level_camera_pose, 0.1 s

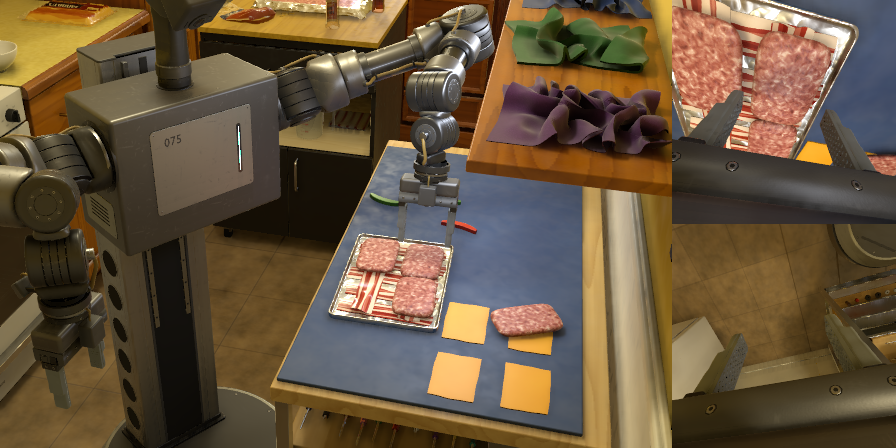R -361 803 909, 0 100 0, 30 0 95, 80. L 183 842 1372, -5 98 -21, 97 0 -22, 80. Base. Camera 916, 1 51 86, 100 -1 0
R410701477500600500530500595080 L546711593495598479597500478080 B500500500

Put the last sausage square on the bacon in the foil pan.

B500500506
